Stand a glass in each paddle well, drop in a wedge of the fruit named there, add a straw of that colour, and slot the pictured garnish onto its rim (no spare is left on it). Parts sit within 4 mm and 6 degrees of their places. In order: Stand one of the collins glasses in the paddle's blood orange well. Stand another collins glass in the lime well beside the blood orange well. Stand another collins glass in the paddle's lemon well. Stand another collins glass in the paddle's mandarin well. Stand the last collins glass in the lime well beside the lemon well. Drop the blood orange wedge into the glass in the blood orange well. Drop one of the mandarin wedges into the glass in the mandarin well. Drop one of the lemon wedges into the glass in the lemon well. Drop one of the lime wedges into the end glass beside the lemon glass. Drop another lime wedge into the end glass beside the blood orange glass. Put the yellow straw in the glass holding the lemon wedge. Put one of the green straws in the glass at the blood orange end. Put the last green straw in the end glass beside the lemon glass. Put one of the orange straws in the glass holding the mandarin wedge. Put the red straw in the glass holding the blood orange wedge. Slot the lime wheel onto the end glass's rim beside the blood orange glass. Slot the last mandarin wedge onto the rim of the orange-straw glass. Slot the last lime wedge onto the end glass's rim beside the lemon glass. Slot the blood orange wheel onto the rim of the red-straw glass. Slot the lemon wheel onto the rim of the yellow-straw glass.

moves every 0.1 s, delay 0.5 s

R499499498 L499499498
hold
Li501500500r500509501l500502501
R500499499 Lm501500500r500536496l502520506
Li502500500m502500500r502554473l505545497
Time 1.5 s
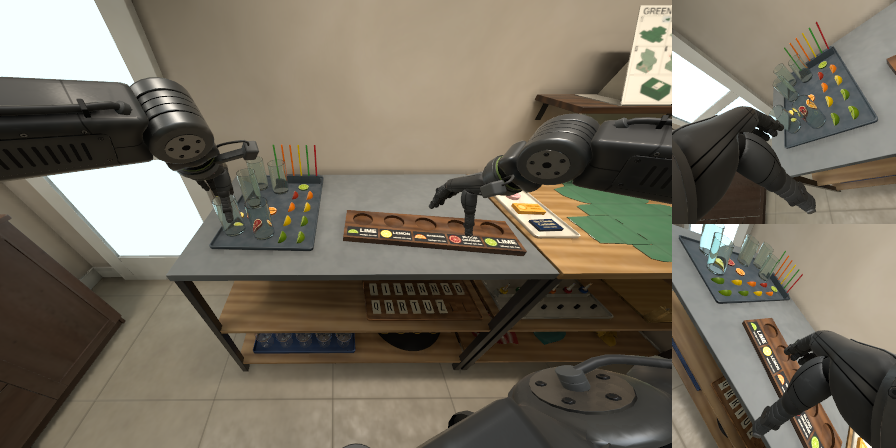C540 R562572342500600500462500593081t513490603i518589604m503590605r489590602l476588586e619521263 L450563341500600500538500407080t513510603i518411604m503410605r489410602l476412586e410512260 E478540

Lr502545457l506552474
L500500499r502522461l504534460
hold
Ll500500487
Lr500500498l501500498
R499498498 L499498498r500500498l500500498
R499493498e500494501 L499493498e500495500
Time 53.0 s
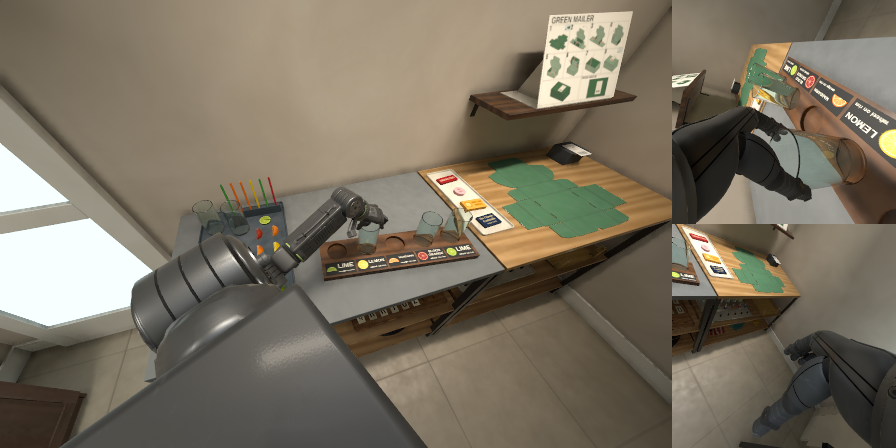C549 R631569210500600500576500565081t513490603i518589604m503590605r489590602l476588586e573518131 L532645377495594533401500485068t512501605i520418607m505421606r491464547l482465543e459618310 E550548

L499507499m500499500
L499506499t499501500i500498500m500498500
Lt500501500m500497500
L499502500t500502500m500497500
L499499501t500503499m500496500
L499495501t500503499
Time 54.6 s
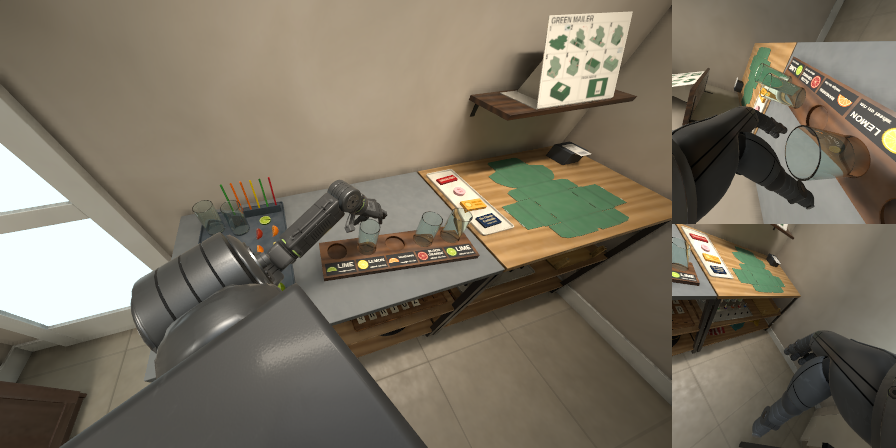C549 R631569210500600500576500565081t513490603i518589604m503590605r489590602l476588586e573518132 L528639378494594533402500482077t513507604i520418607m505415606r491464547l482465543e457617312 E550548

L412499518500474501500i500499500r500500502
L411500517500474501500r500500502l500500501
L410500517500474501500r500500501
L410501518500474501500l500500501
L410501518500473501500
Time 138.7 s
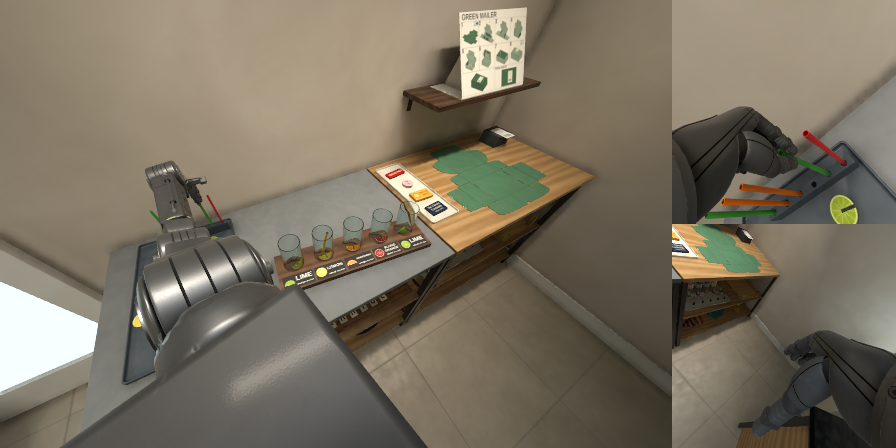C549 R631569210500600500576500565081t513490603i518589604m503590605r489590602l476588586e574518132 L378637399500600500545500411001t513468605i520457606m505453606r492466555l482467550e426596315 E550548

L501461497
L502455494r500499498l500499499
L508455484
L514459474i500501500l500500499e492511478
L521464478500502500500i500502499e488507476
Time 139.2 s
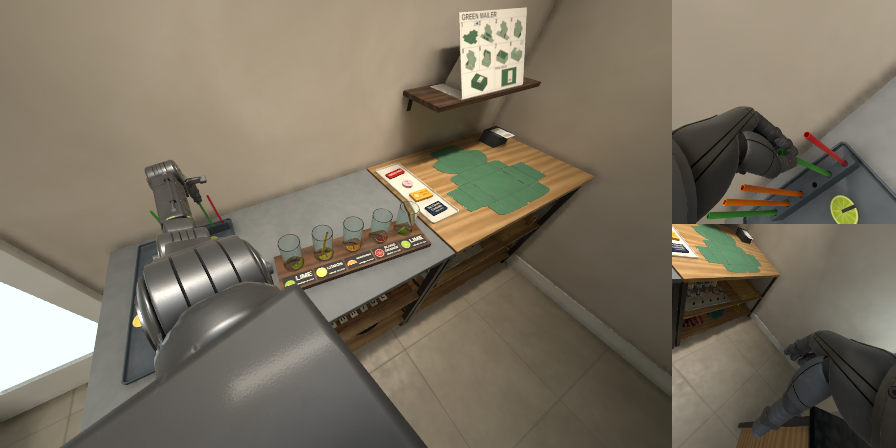C549 R631569210500600500576500565081t513490603i518589604m503590605r489590602l476588586e574518132 L378635399500600500545500411000t513467605i520458605m505454606r492466553l482467548e426596315 E550548

L528469489500505500500e483497479
L543474505500509499500e479486485
L557480517500513499500e477478491
L566486522500514498500e479474496
L567492523500515498500e487478504
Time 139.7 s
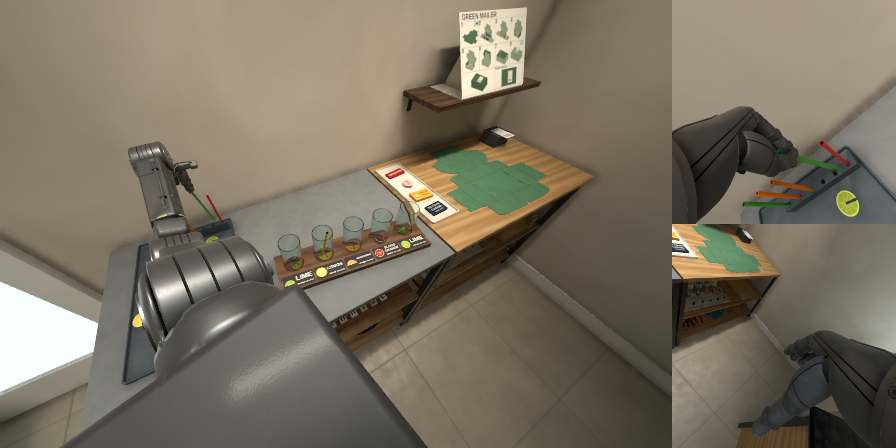C549 R631569210500600500576500565081t513490603i518589604m503590605r489590602l476588586e574518132 L380619395500600500545500411000t513467605i520460605m505454606r492465551l482466546e424596312 E550548

L562495520500513498500e496485509
L556496518500512498500
L559495519500513498500
L566494521501515498500
L575494522501517498500
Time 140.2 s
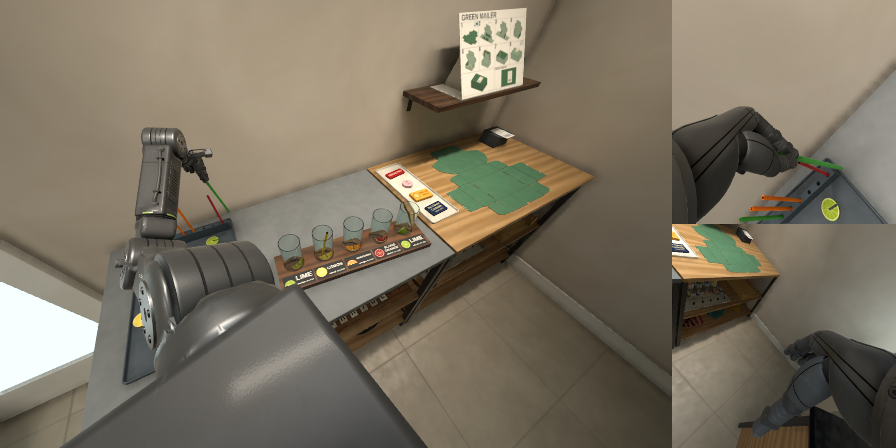C549 R631569210500600500576500565081t513490603i518589604m503590605r489590602l476588586e574518132 L398610398499600501533501406000t512468605i520462604m505454606r492465551l482466546e417592306 E550548

L581493521501518498500e512487526
L584492519501519498500e512483528
L586492517501519498500
L587492514501519497500
L587492511501520497500
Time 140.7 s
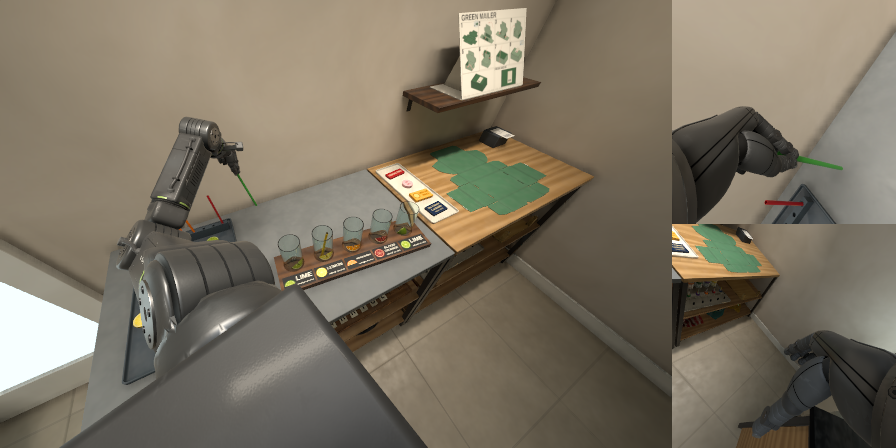C549 R631569210500600500576500565081t513490603i518589604m503590605r489590602l476588586e574518132 L422608407501600501515501401000t512468605i520462604m505454606r492465551l482466546e417588311 E550548

L588492508501520497500t502493498
L587492506501520498500e519457532
L580492503501518498500
L568493500501515498500e522471524
L561493499501514498500e530501519
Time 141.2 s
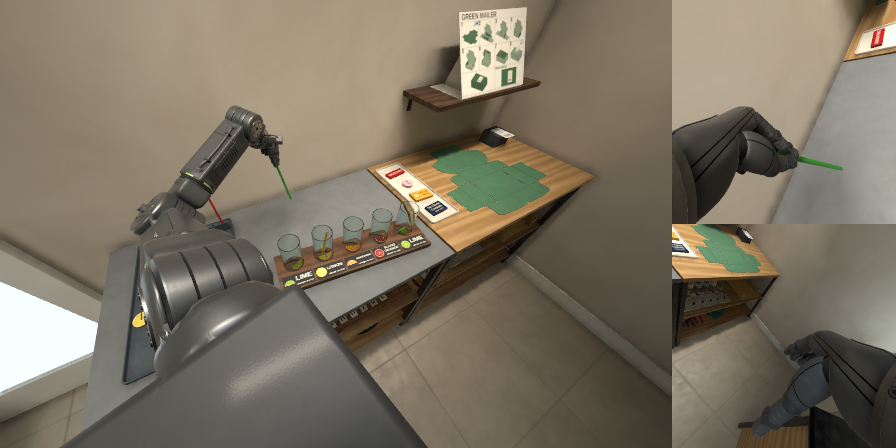C549 R631569210500600500576500565081t513490603i518589604m503590605r489590602l476588586e574518132 L451606414503600501493501400000t512468605i520462604m505454606r492465551l482466546e422581322 E550548

L566493496501515497500
L577492494501517498500
L586491491501519498500
L589490488501520498500
L587490485501519498500
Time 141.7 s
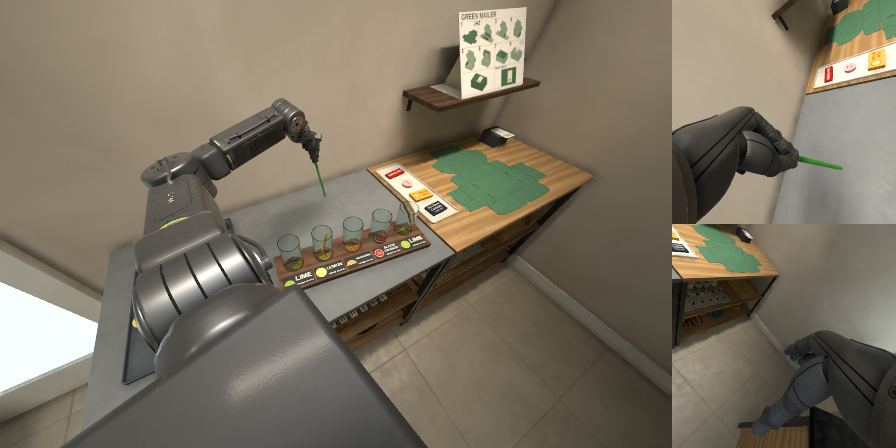C549 R631569210500600500576500565081t513490603i518589604m503590605r489590602l476588586e573518131 L486604416505600501467502406000t513468605i520462604m505454606r492465551l482466546e429567334 E550548

L581490483502518498500
L569491483501516498500
L559492484501514498500
L557494483501513498500
L561495482501514499500
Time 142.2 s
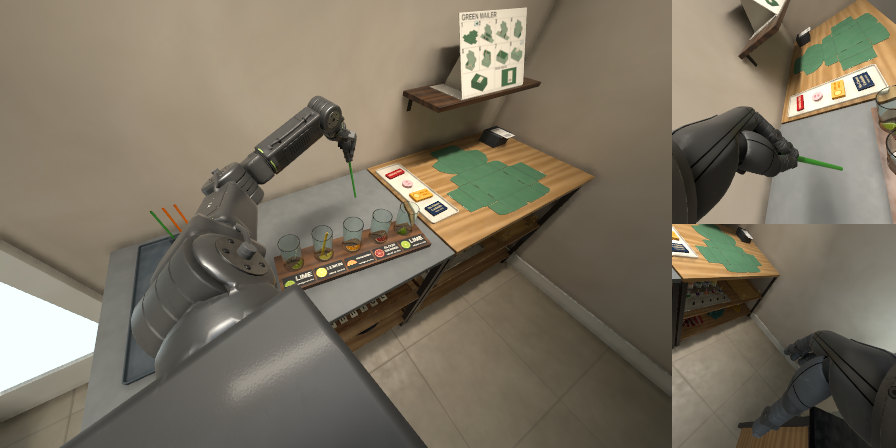C549 R631569210500600500576500565081t513490603i518589604m503590605r489590602l476588586e574518131 L516602414507600499446503416000t513468605i520462604m505454606r492465551l482466546e448577341 E550548

L565496481501514499500
L565498481501514499500
L556501483501512499500
L542504486501510499500
L525504491
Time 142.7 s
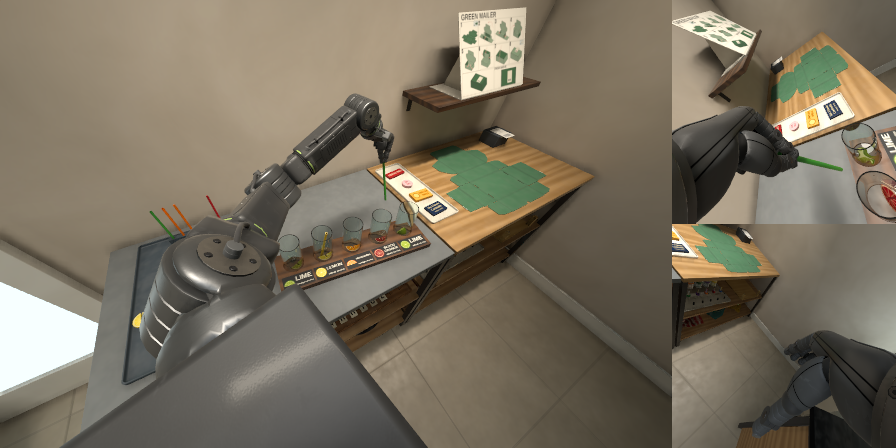C549 R631569210500600500576500565081t513490603i518589604m503590605r489590602l476588586e573518131 L543599408509600499430505429000t513467605i520462604m505454606r492465551l482466546e468580344 E550548

hold
hold
hold
hold
hold
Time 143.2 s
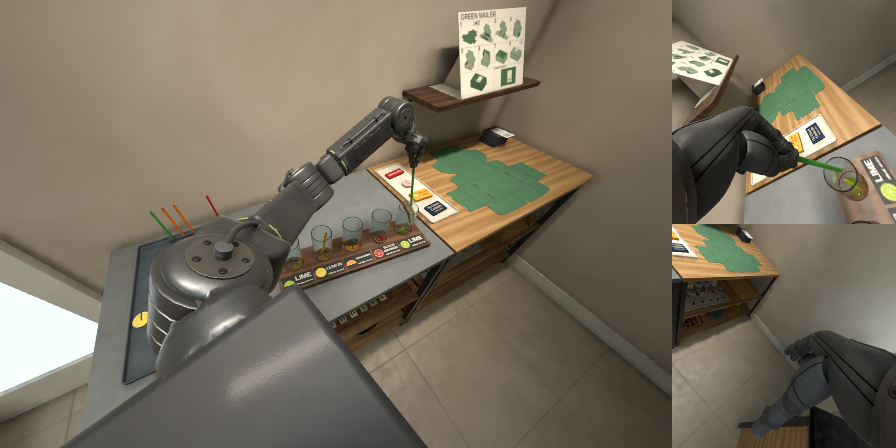C549 R631569210500600500576500565081t513490603i518589604m503590605r489590602l476588586e572518131 L565600402509600498419506441000t513467605i520462604m505454606r492465551l482466546e486578344 E550548

L494507504500500499500
L488516509500500497500
L484529510501500495500
L484539507502499494500
L486547502502499492500
L489552497502499491500
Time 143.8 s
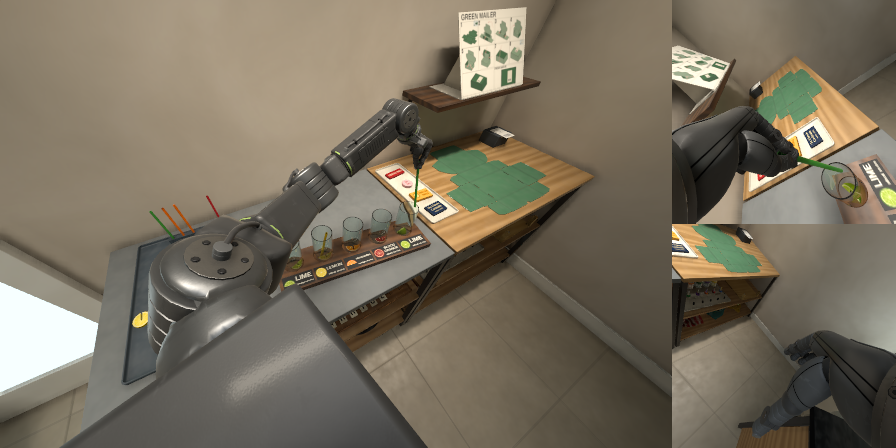C549 R631569210500600500576500565081t513490603i518589604m503590605r489590602l476588586e573518131 L567600402510600498418507443000t513467605i520462604m505454606r492465551l482466546e489578343 E550548

L490555495502499490500
L491554494503499491500
L492548495502499492500
L494539496502499494500t502495499m500503499
L497528497t501498500i499500500m500501500
